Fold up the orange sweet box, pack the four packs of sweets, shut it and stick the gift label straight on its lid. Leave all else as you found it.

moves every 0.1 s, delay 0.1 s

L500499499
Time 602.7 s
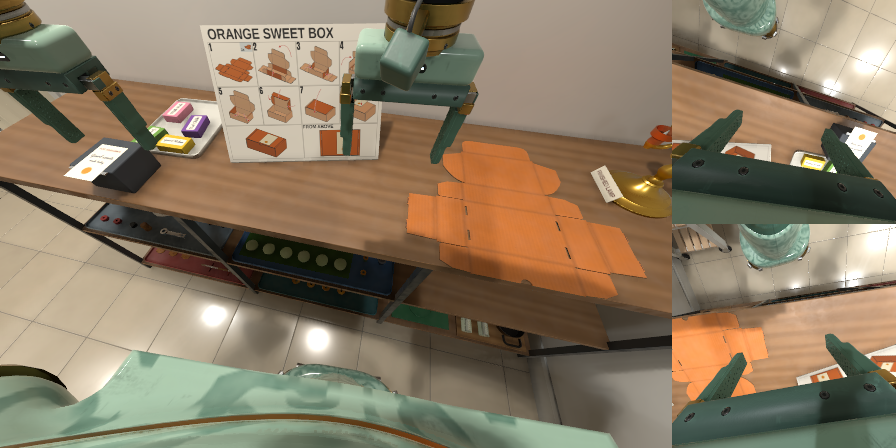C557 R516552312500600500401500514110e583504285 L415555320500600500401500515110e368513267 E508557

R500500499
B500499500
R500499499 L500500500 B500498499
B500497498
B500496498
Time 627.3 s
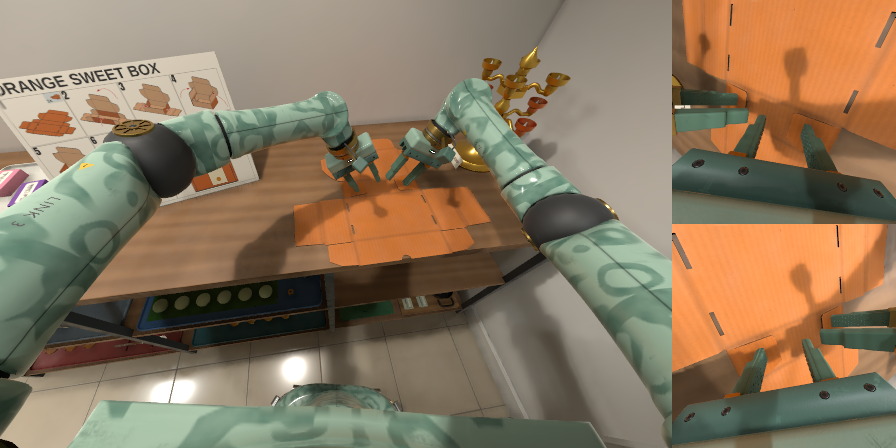C554 R538604362454589494412454489050e578565295 L518606358545589507412546486050e439546307 E502554

R518476502502500486500 L483477496498501514500e507471501
R523483502503500482494 L478479495497500517500
R532500506504500474500 L476478495497500518500
R536514510504500470486 L478477494497500516500
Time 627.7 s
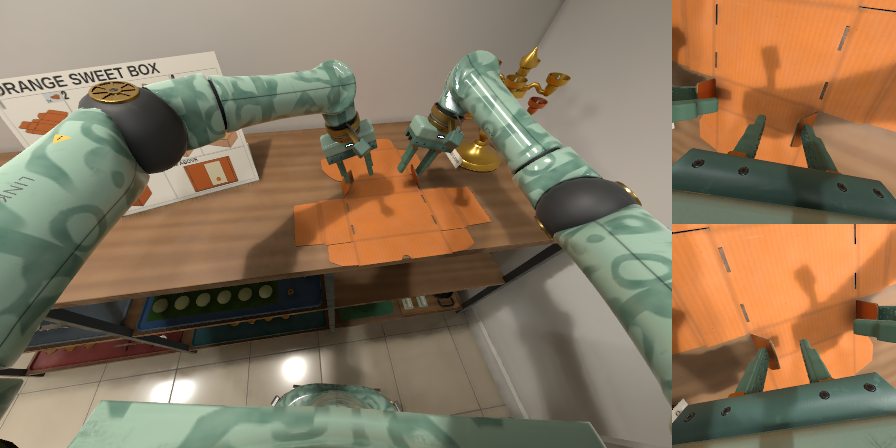C554 R546597363476597498404476488044e580559296 L510597357526596504405526486050e441536307 E502554

R524512507502500480500 L485484496498500510500
R509503502501499492470 L494493498
R501500500 L498498499500500502500
R500500500500500500500
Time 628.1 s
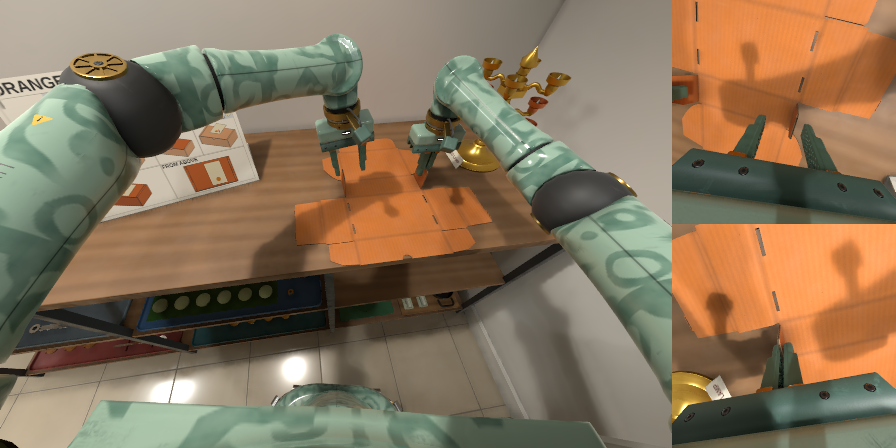C554 R555601365500600500401500487003e578557297 L505592355514599502402515485050e443530307 E502554

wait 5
R499501499
hold
hold
R502501491 L503498483500501500500
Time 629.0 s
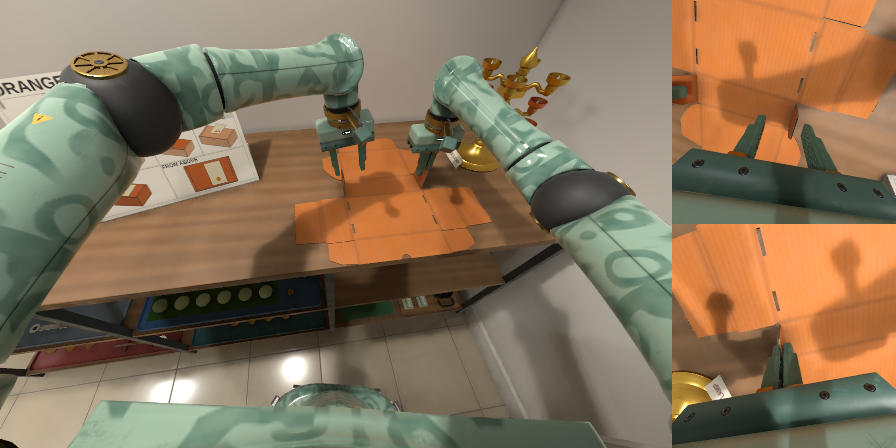C554 R555601366500600500401500487002e578557297 L505592355514599502402514485050e444530307 E502554

R504500484500499500500 L505497467501503501500
R504500486 L504497461503509503500
R502501494500499500526 L504499463504517505500
L503501468504522507500
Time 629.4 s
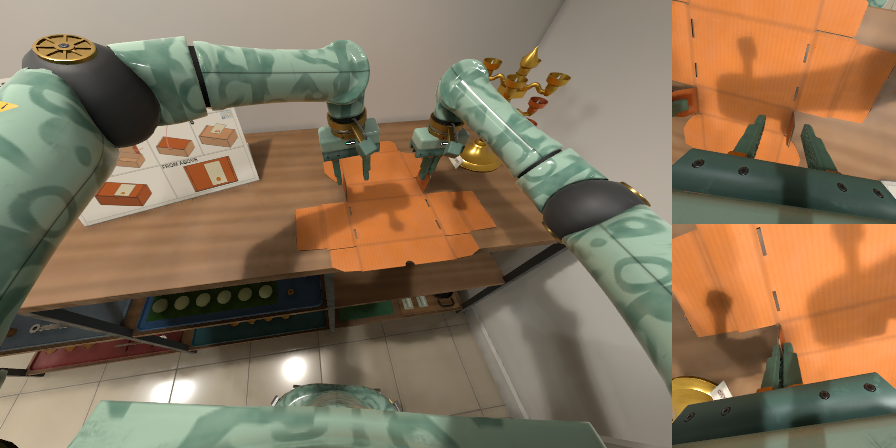C554 R556601361500600500401500487002e583559295 L506591345512599504401512492050e438526307 E502554

R500500495 L502502473505524509500
R502496473500499501500 L502502475506525509500
R502495452501495501500 L503502476506526508500
R495497457501480503500 L504502477506525508500
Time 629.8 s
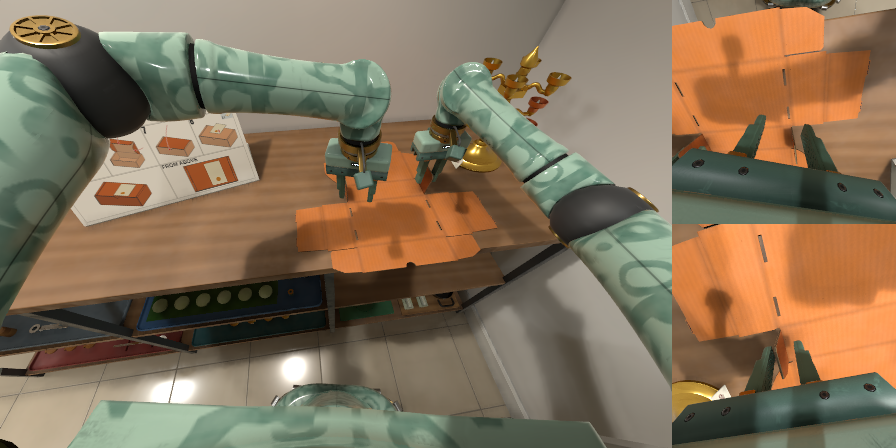C554 R556601357500600500401500486028e588561292 L508592332503600509403500526050e439523306 E502554

R484500477501464505504 L503502477506525509500
R478502491501456506500e493517497 L501503478506525509500
R478502495502455506500e487518499 L502503478505525508500
R479501496503455506500e486516500 L504502478505525508500
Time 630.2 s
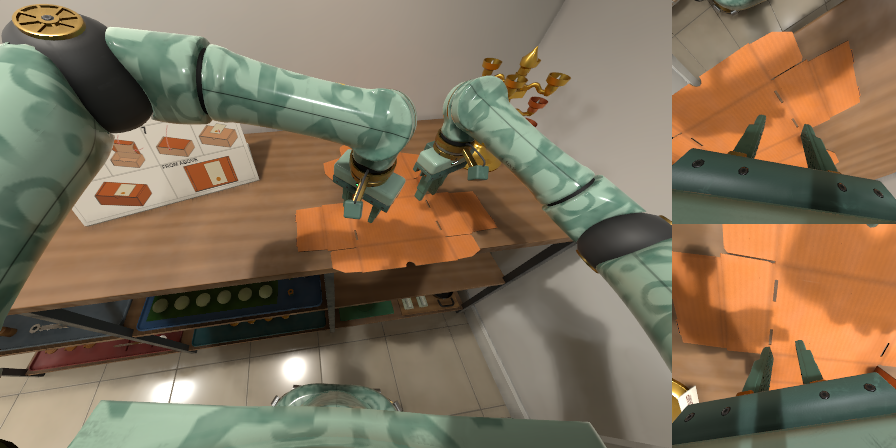C554 R551601345494600502417496445032e595567287 L509593323496598519421485559050e442522306 E502554

R479501496503456505520e484513501 L504501478506525508500
R476504497503456505500e480514502 L504502478507525509500
R474506500504458506535 L504502478506524508500
R475509504505465505500 L505504476506525508500
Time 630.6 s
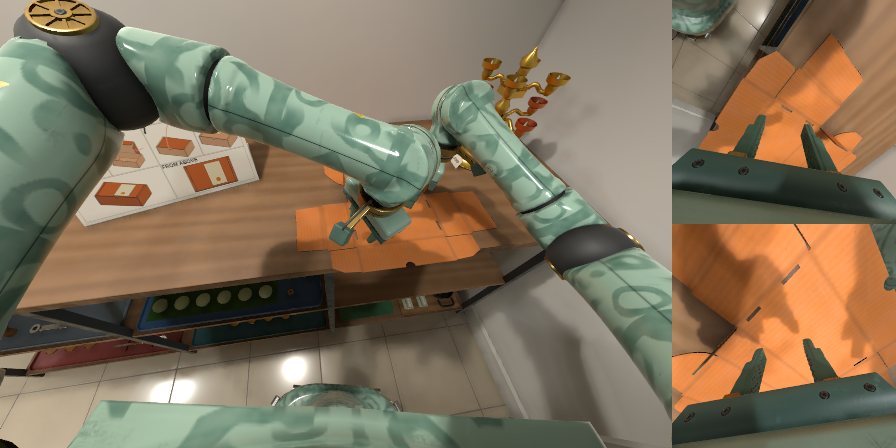C554 R542602344485599500469495405052e587573287 L511595314493595530450471582050e446521305 E502554

R478511506505474504518 L506507476505524508500
R484512505503483503500 L509514475504518506500
R490513504502491501500 L512520476503510504500
R496513502502496500500 L509514484501505502500
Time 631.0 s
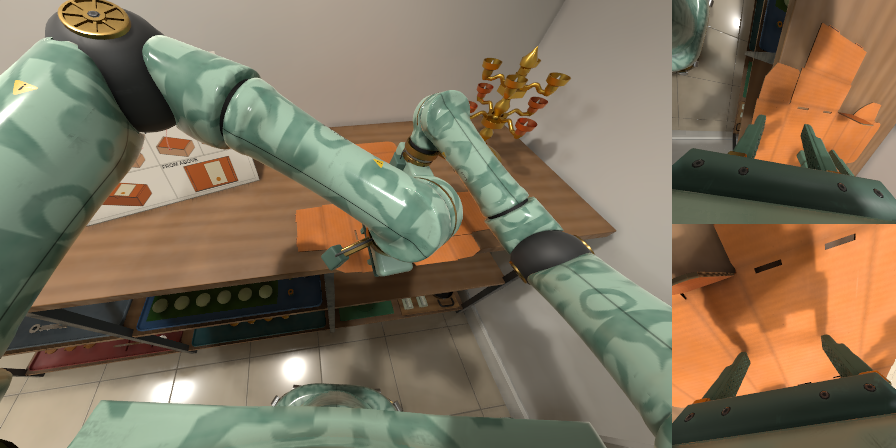C554 R533607346479598498510500401100e578578288 L513598304494592539483461590050e453521304 E502554

R499511500 L503505493
R500510499e496508496
Re496508496
hold
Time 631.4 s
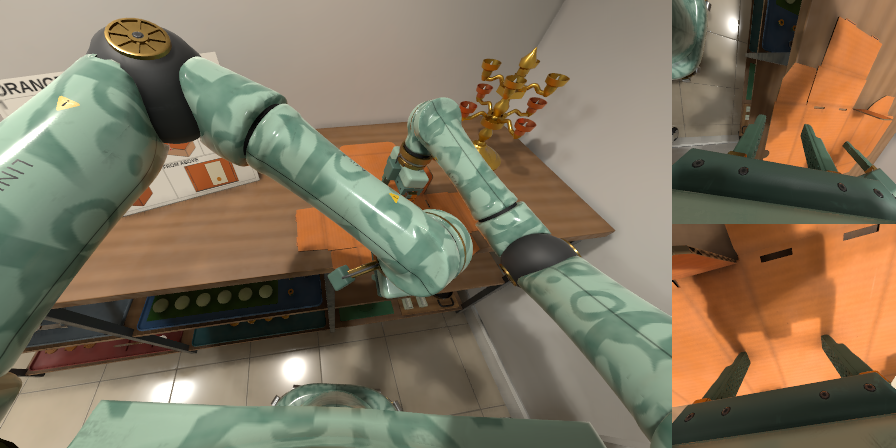C554 R531610347480598498514501401100e575580288 L516602300494591540488459591050e458523304 E502554

hold
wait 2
L501500502
L501500503
hold
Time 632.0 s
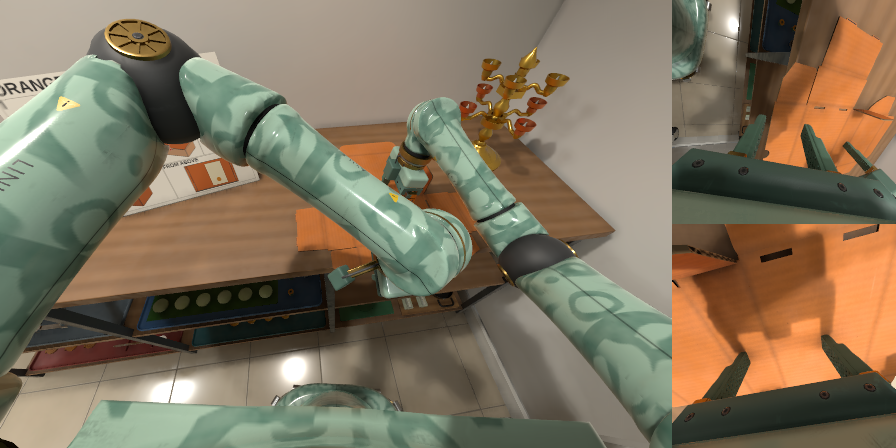C554 R531610347480598498514501401100e575580288 L516602300494591540488460591050e458524304 E502554

hold
hold
L501511504
L502521507500499500500
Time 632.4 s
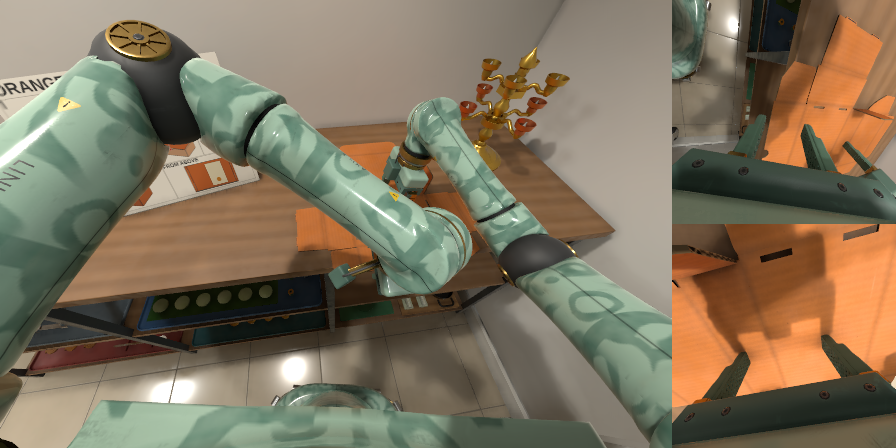C554 R531610347480598498514501401100e575580288 L516602301495591540488459591050e458524304 E502554

L502523507
L500519507
L499510509
L498501511500500500495
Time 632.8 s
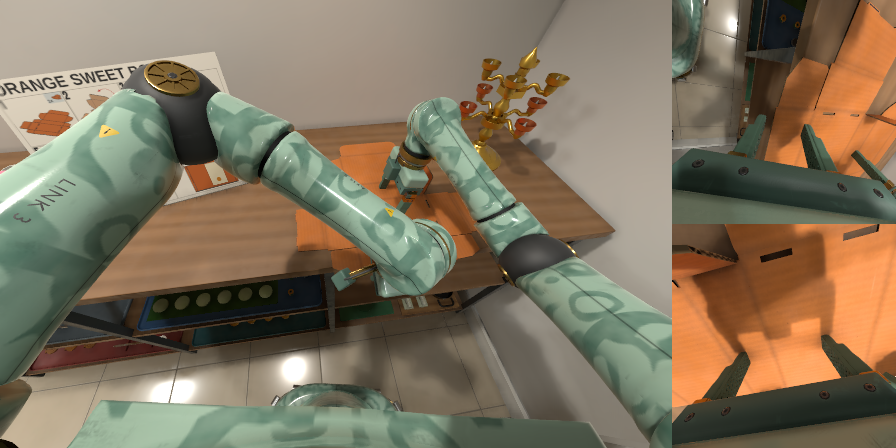C554 R531609347480598498514501401100e575580288 L516611303494591540487460591050e459530305 E502554

L499494507
L500489503500500499493
L500485504501501498500
R500501500500500500500 L500505500500500501500
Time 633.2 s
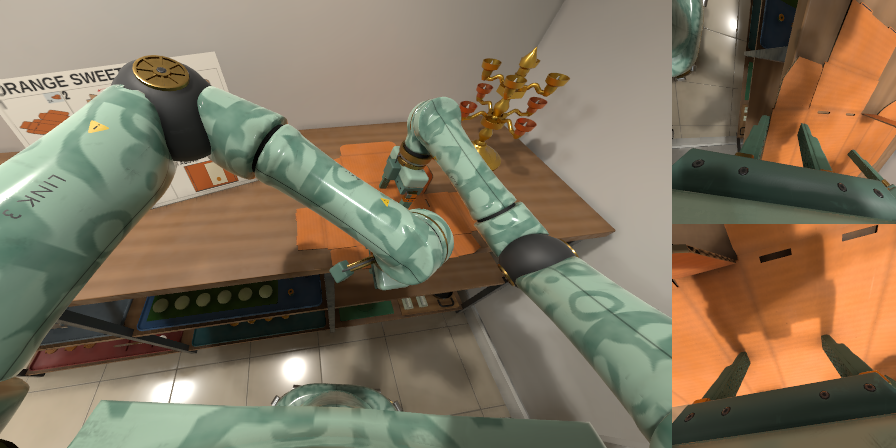C554 R531609347480598498514501401100e575580288 L516608305495592539487460591041e457530305 E502554

hold
R500501500
hold
hold
